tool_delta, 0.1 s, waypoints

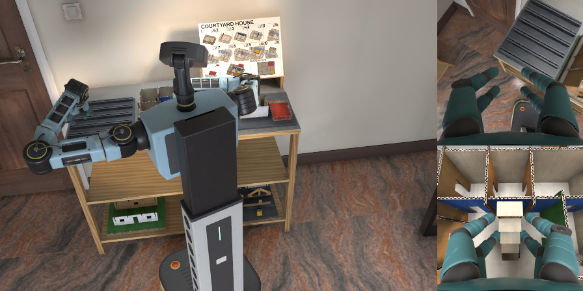R -227 1210 1740, -7 81 58, 99 0 12, 46, tips 19 -31 131, 19 31 131, -19 23 134, -19 -23 134. L -630 1046 1438, -32 85 42, 80 0 60, 35, tips 19 26 131, 19 -26 131, -19 -26 131, -19 26 131. Base. Camera 1307, -3 65 76, 100 4 0

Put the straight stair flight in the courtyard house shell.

R500499500497501498499t500501500i500500500m500494499r500506499 L500500500500500500501t500501500i500499500m500499500r500500500 B500501500
